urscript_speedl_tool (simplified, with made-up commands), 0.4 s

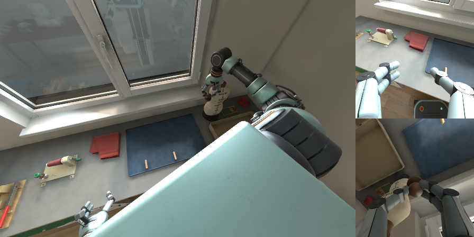R 194 534 535, -1 100 0, -99 -1 11, 18, tips 0 -18 145, 12 17 146, -12 18 146. L -343 633 -3, -42 63 65, 84 -1 55, 63, tips 0 41 145, 12 -39 146, -12 -40 146. Base. Head -35 56. Camera 905, 0 83 56, 100 0 0

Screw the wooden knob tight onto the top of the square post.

right: speedl(in_tool([-0.111, -0.051, -0.086, -0.02, 0.02, -1.15]), a=5)
right: rq_move(248)
right: set_thumb([0.000, 0.000, 0.000])
right: set_index([0.000, 0.000, 0.000])
right: set_middle([0.000, 0.000, 0.000])
left: speedl(in_tool([0.000, 0.000, 0.000, 0.00, 0.00, 0.00]), a=5)
left: rq_move(127)
left: set_thumb([0.000, 0.000, 0.000])
left: set_index([0.000, 0.000, 0.000])
left: set_middle([0.000, 0.000, 0.000])
set_base([0.000, 0.000, 0.000])
set_head([0.00, 0.00])
